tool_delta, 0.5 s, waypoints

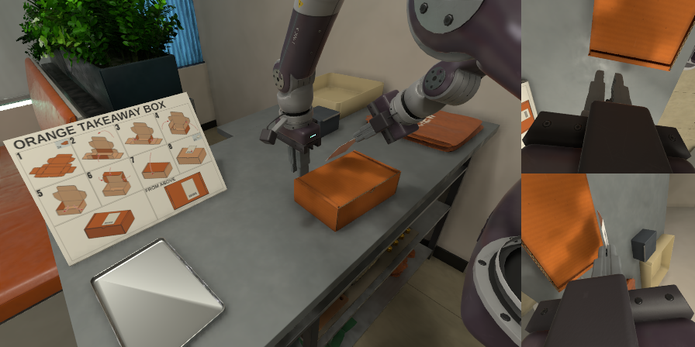R 222 312 607, -39 70 60, -40 -71 58, 0. L 68 363 556, 7 99 8, 57 2 -82, 14. Base. Camera 498, -4 56 83, 100 7 0

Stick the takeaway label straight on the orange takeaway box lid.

R502480509501502501499 L504500501 B500500500
